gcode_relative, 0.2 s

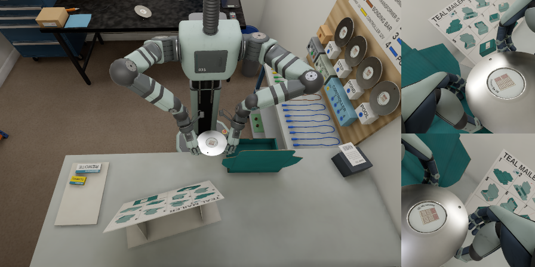R 428 -67 970, -3 28 -96, 99 12 0, 45, tips 3 9 104, 17 69 106, 3 64 105, -11 60 102. L 424 64 969, -2 -28 -96, -99 10 -1, 60, tips 3 -2 103, 17 -75 105, 4 -74 105, -10 -69 102. Base. Camera 876 -78 1874, -50 2 -86, 5 100 0

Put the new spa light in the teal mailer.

T1 G91 G1 X0.0 Y0.0 Z0.0 A0.0 B0.0 C0.0 S30.2
T2 G91 G1 X0.0 Y0.0 Z0.0 A0.0 B0.0 C0.0 S56.5
M100 (base) 1.2 43.2 -0.5
